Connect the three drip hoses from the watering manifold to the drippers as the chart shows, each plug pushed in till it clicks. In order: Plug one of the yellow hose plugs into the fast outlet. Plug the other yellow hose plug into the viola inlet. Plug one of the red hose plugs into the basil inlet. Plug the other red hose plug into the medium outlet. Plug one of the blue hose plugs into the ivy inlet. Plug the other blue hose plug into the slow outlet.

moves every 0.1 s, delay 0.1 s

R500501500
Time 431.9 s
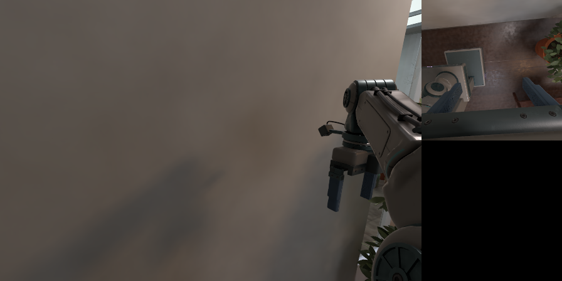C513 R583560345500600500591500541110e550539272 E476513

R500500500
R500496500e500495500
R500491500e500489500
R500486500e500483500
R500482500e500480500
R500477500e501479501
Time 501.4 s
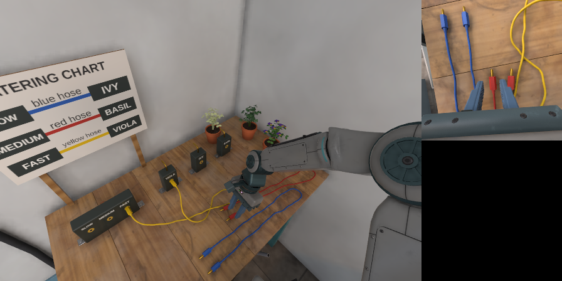C543 R523664328471594481445500584028e572545284 E546543

R499518500
R500510500
R500504500
R501502500500500500472
hold
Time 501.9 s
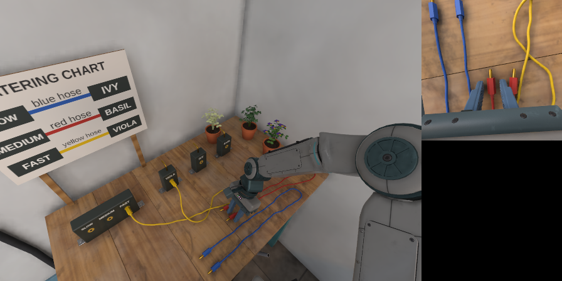C543 R523670328471594482444499583028e572550289 E546543

hold
hold
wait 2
R499489501
R500475503500502500500
R502462512500509500500
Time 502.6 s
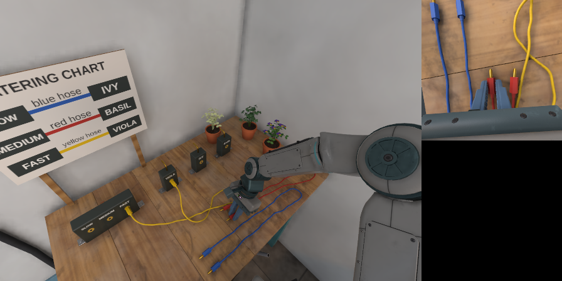C544 R523667328471594481445500583013e572547286 E546543

R504459523500516500500
R506473534500523500500
R508491541500529500500
R508500545500531500500
R509501546500531500500
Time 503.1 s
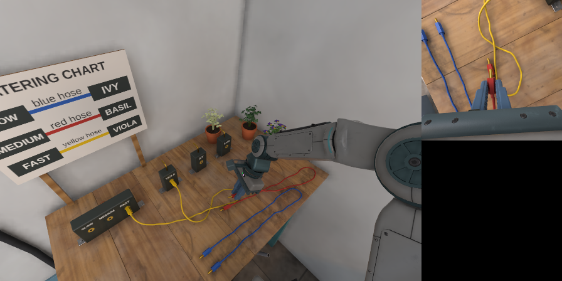C543 R526654342467594492475500597013e572544283 E546543

R509501545500532500500
R510502545501532500500
R510502544501531500500e484508512
R510501545501531499500e481509513
R510501545501531499500e481512514
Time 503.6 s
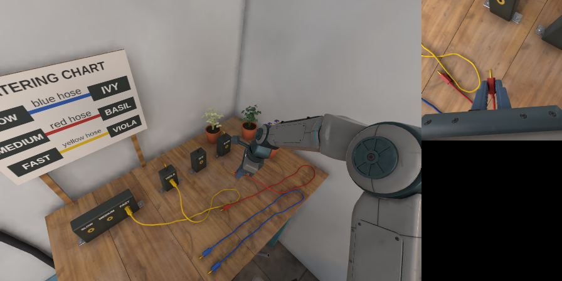C543 R531655366467594511533501594013e567549289 E546543

R509503545501530500500
R501506547501526500500
R493508547500521500500
R487508537500512499500
R487505523
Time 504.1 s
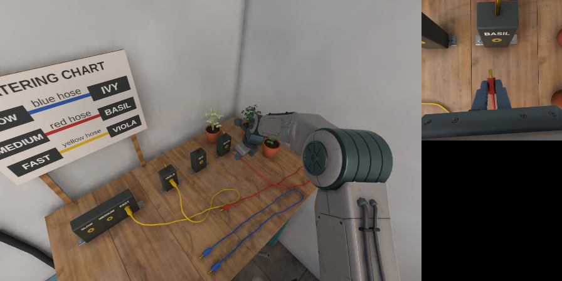C543 R532658393478594525576501565013e554562301 E546543

R491502510
hold
hold
hold
hold
hold
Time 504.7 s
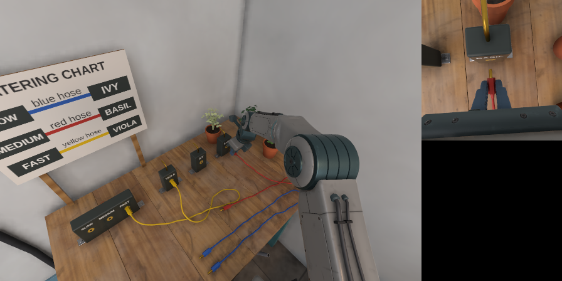C543 R529659397479594526577500564013e552565303 E546543

R500499501
R499499503
R498499504501500501500
R497499504
R497499504
R496500505
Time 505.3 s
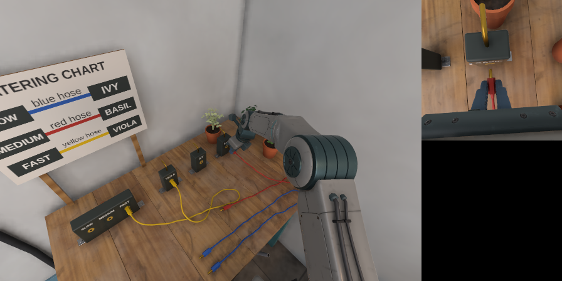C543 R527658399478594527577500564013e551566304 E546543

R496500505
R497500504
R497499504
R497500504
R496499505
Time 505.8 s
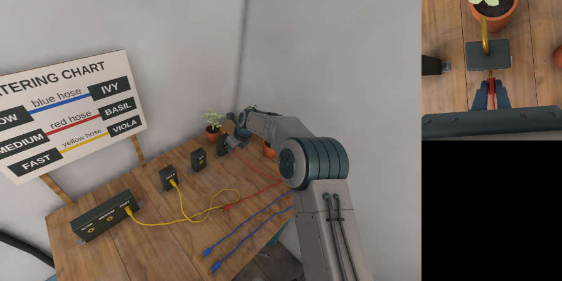C543 R526658401478594527577500564013e550569305 E546543

R495499506
R495500507
R495499506
R495500507
R493500508
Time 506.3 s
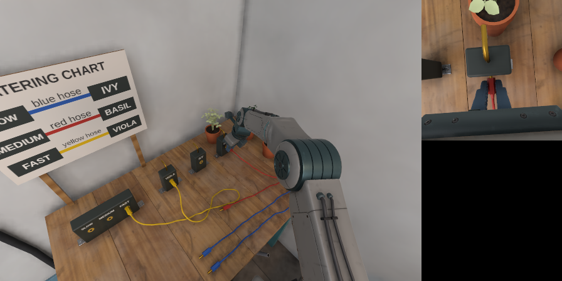C543 R524658403478594525577500564013e549572307 E546543

R492500510
R492500511
R494500508
hold
R493500508
hold
R494500507
R498500503
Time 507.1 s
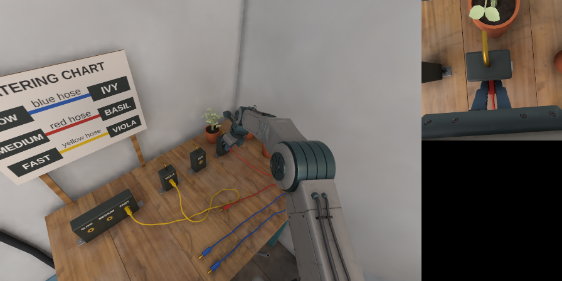C543 R523658404479594525577500564013e548573308 E546543

R501500499
R501500498
R501499498
hold
R502499498
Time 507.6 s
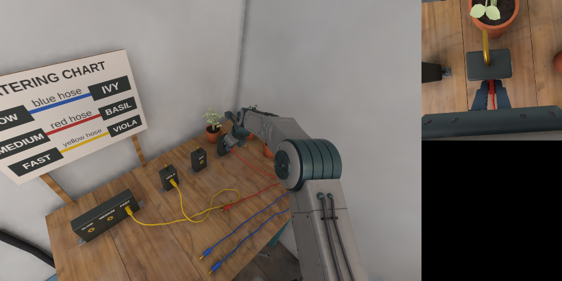C543 R524658403478594527577500564013e549571306 E546543

R502499498499500500510
R502499498499500500509
R501499499500500500500
hold
R500498499500500500514
R503487495
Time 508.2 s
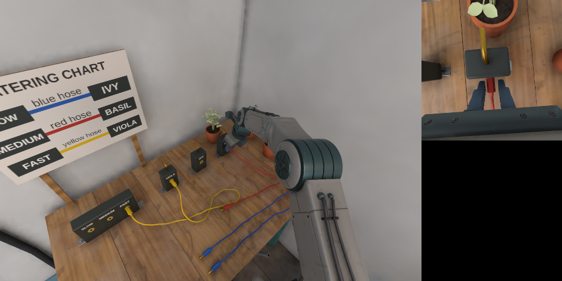C543 R525658403478594527577500564022e550571306 E546543

R503477489500497500500
R501475474500488500500
R499482459500479500500
R496490451500472500500
R494497449499469500500
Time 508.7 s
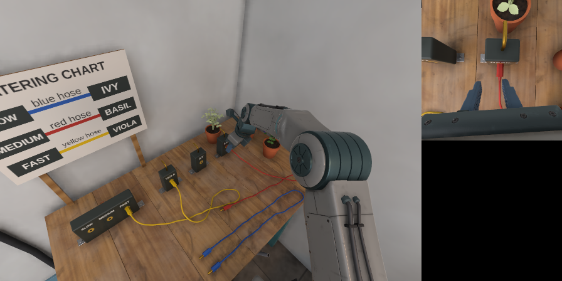C543 R525649393474594523566500575036e554559299 E546543

R493500449499469500500
R493500449499469501500e514482483
R493500448499468501500
R493500448499468500500
R494500448499469500500
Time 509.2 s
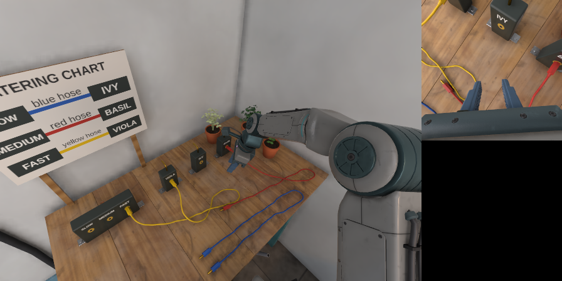C543 R522648366466594505514500599036e563549289 E546543

R495501448500469500500
R495506449500469500500
R496512455499472500500
R497518472499483500500
R499520488499493500500
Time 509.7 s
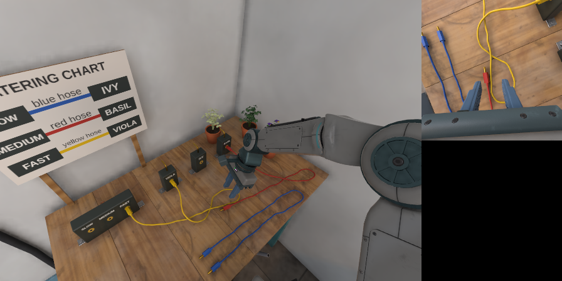C543 R519651339468594487459499591036e567543283 E546543

R500513497
hold
R500500500
hold
R499501499500500500486
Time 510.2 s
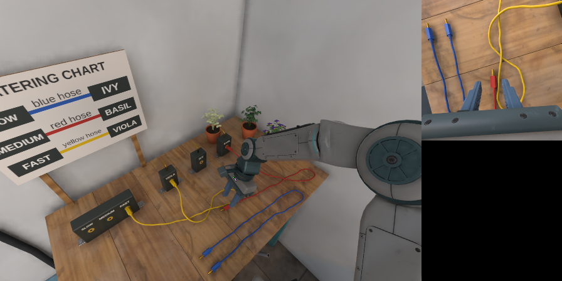C543 R519656336469594484454500589036e568545285 E546543

R493507494
R486514489500501500500
R480521485500502500500
R479525485501502500500
R486524491
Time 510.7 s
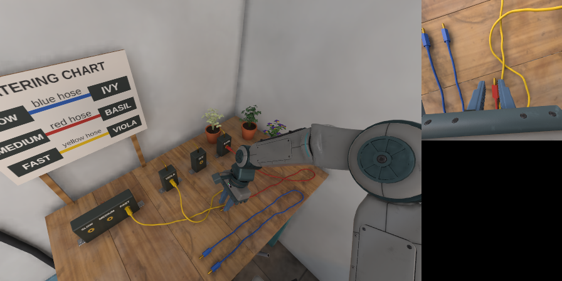C543 R513662332469594484455500589022e565546287 E546543

R494519500
R500510507
R503503509
R508500508
R512500507
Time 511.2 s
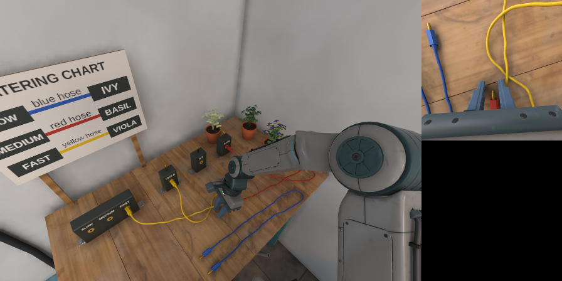C543 R510670332469594485456500590022e564551292 E546543

R513500506
R513500506
R512500506
R511500505
R507501503
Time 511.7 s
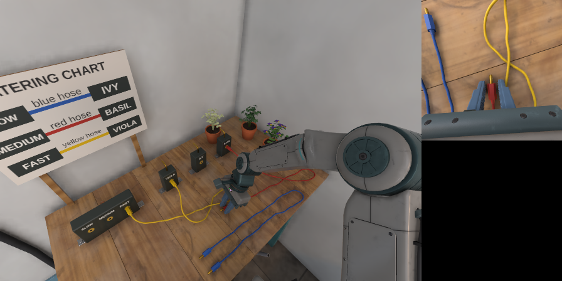C543 R516670335469594485456500590022e567552292 E546543

R502502501
hold
R500501500500500500478
hold
hold
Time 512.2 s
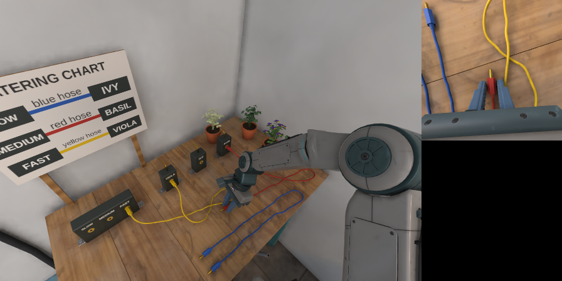C543 R518671336469594485456500590014e568552292 E546543

hold
hold
hold
R499489500e496492493
R497475500500501500500
R487462495500506500500
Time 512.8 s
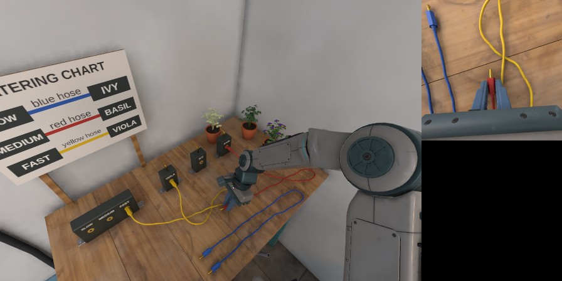C543 R518665336469594485456500590013e567549289 E546543

R475460490500512500500
R459473484500517500500
R447489479500522500500
R443498478500525500500
R443500478500525500500
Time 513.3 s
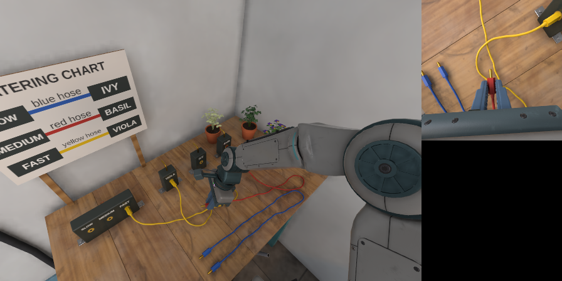C543 R498654329466594495484500599013e558540279 E546543

R444501478500525500500
R444501478500525500500
R444501478500524501500
R446500478500524501500
R446501478501525500500e450501473
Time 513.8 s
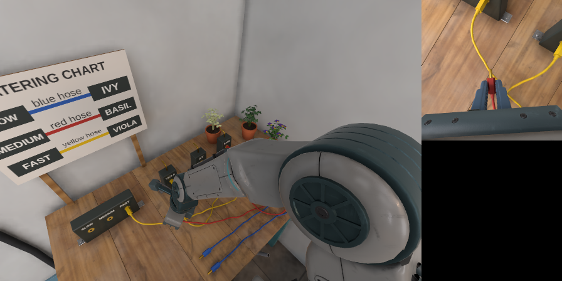C543 R468655317467594510530500595013e535536271 E546543

R444501478501525500500e451504473
R445501478500525500500e452508473
R446501480500524500500
R448504489500521500500
R450508501501516500500
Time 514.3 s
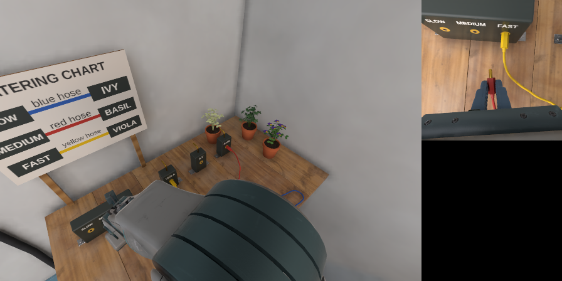C543 R439656306475594523568500573013e508539256 E546543

R463508511501510501500
R478505515500504501500
R491501511
R497501505
hold
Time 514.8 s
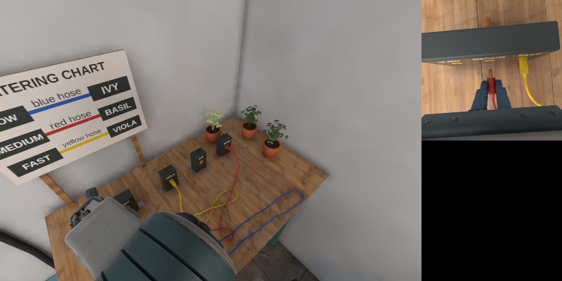C543 R425658311478594526577500564013e494549254 E546543

hold
hold
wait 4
R499499501
R498499503
R497499504
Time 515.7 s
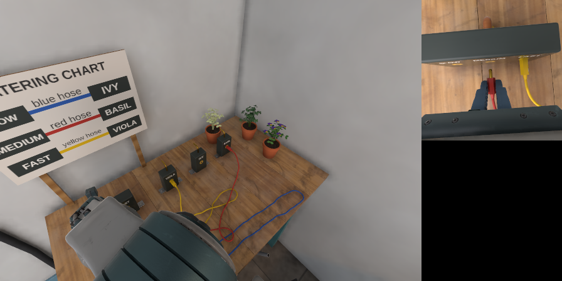C543 R424658312478594526577500564013e494549255 E546543

R497499504
R497499504
R496500505
R496500505
R497500504
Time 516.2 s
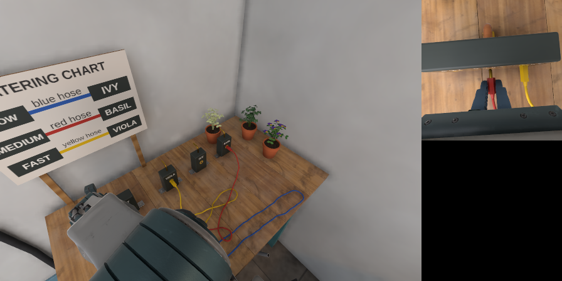C543 R422658314478594526577500564013e493551257 E546543

R497499504
R496499505
R495499506
R494499507
R495499506
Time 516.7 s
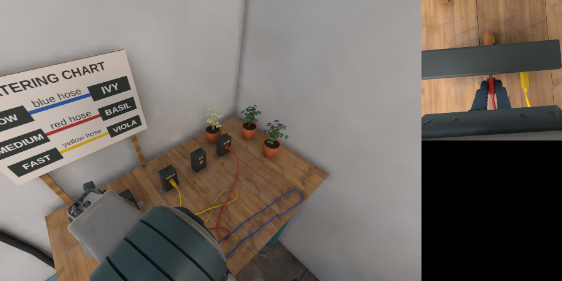C543 R421658316479594526577500564013e492553258 E546543

R494499507
R493499509
R492499510
R492499509
hold
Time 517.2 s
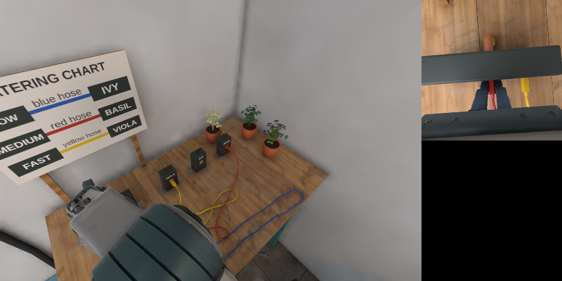C543 R420658317479595525577500564013e491554260 E546543

hold
R497499503
R501499499
R501499498
R502499498
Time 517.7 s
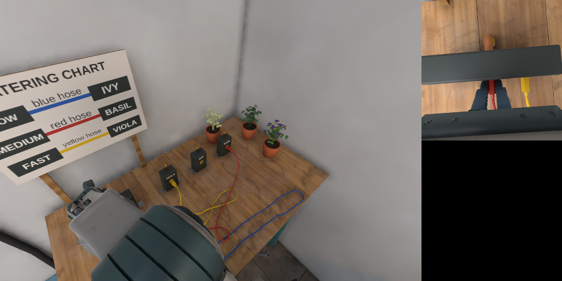C543 R420658317478594526577500564013e492553258 E546543

hold
hold
R501499500500500500500
hold
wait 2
R500499499500500500510
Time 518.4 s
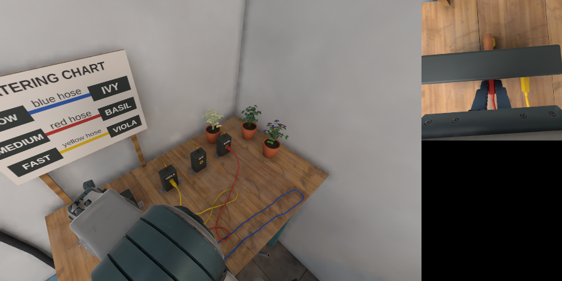C543 R420658317478594526576500564013e492553259 E546543

R500499499500500500509
hold
hold
R502495498500500500514
R506482494
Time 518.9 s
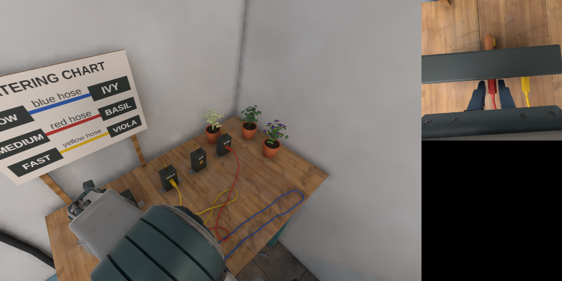C543 R420658317478594526576500564022e492553258 E546543

R517474489500495499500
R537478483500484499500
R553486480500474500500
R560493480500470500500
R561498480500468500500
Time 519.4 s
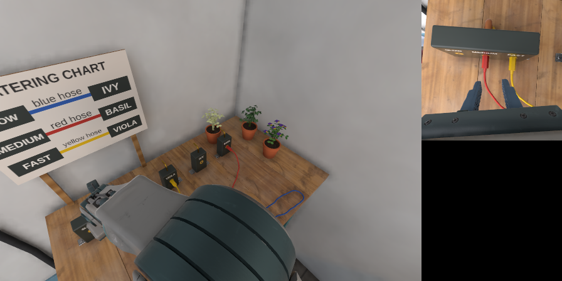C543 R434649310473594521561500579036e508540257 E546543

R561500479499467500500e555481508
R562500480499468500500e548484500
R562500479499468500500e545487498
R563501479499467499500
R564501479499467499500
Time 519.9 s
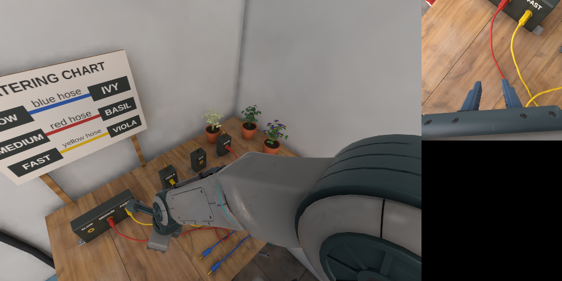C543 R467648299465594503507499600036e536530260 E546543

R565501479499466500500
R565504479499466500500
R561509481499469500500
R541517487499479500500
R520522493499490500500
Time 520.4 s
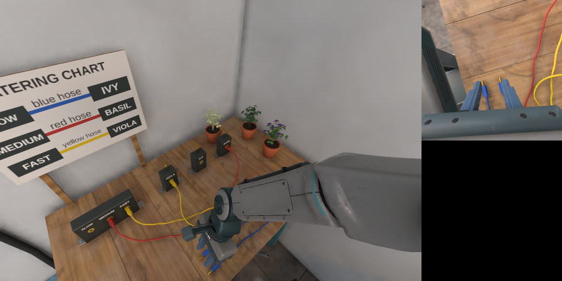C543 R501650289470594483449499586036e555527257 E546543

R506516498
hold
R500500500
hold
hold
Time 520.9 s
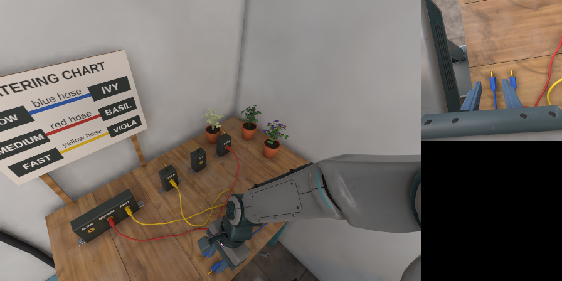C543 R506656287472594480442500581036e558529262 E546543

R500500500500499500500
R500504500500499500492
R501511501500499500500
R501520501500498500500
R501526501500498499500
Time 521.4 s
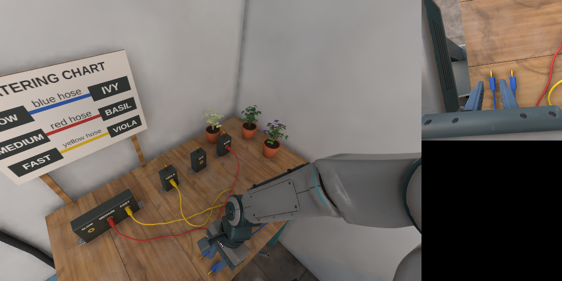C543 R506660287472594480440500580028e558532267 E546543

R501526501500498499500
R500520501
R500513500e496507511
R500507500e496503504
Re498501501
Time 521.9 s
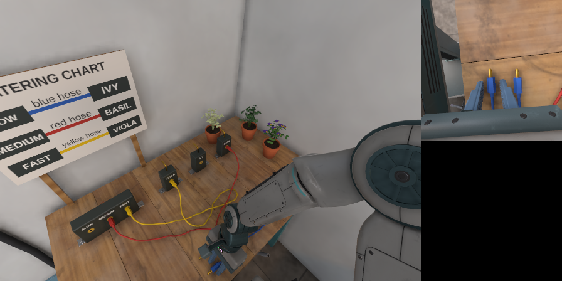C543 R506670288473594479438500579028e556537276 E546543

R501501500
R501501499500500500472
hold
hold
R500501500
